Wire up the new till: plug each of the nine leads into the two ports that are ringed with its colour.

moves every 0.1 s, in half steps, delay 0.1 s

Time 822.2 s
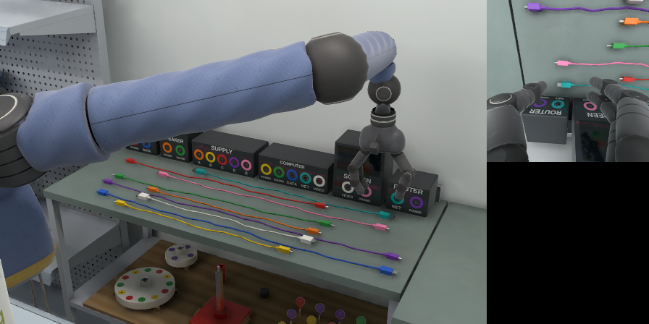C525 R585685593506600497413506549074t500451677i515548678m485548678e533573500

R521524508
hold
hold
hold
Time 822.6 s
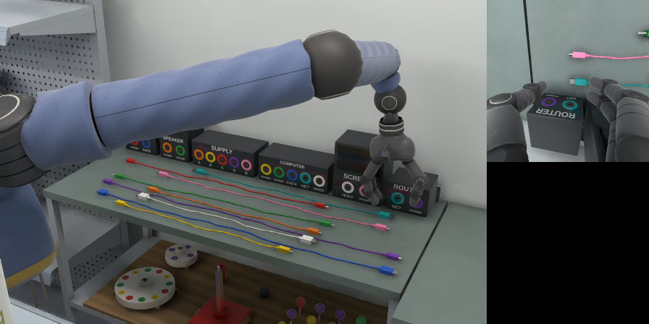C525 R592691595511599493413513547074t500451677i515548678m485548678e533575508

R496498502501500498500
R498506503
R497522505
R497536508
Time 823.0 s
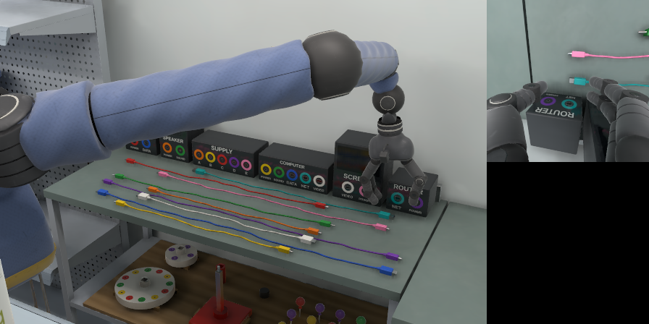C525 R592692595512599493413514547074t500451677i515548678m485548678e533575508

R497540508
R497536505
R499528502
R498518499
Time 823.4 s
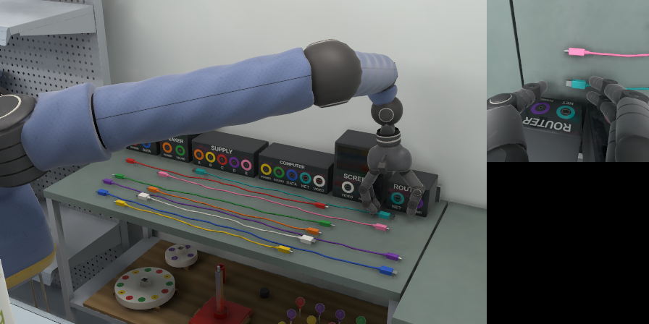C525 R592700597512599493413514547074t500451677i515548678m485548678e533580510

R497508498
R492508490
R483508471
R474508453i500502501m500502501
